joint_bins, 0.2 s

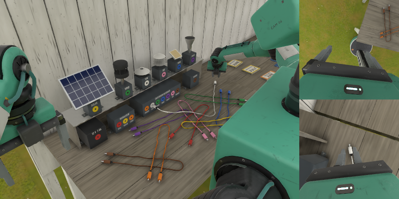R joints 87 63 -119 56 76 -49 71, 635 -779 71, 22 -45 -87, -90 -44 0, 24. L joints 119 74 -85 118 -66 115 -130, 413 388 453, 0 1 -100, 0 -100 -1, 110. Torso joints 726. Base. Camera 18 453 814, 58 -58 -57, -73 -68 -5

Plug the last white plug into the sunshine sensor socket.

125 127 129 124 130 130 126 57 128 128 128 128 128 128 128 255 128 128 128 128
